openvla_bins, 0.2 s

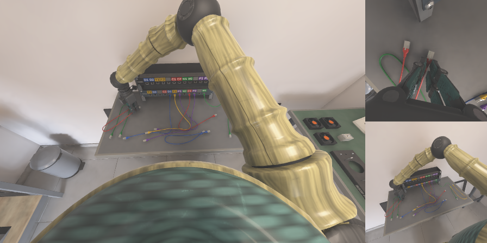R -315 -81 845, 2 56 83, 75 54 -39, 11. Base. Head -3 54. Camera 672, 0 -59 -81

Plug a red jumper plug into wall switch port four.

137 118 93 129 124 121 1 128 128 128 128 128
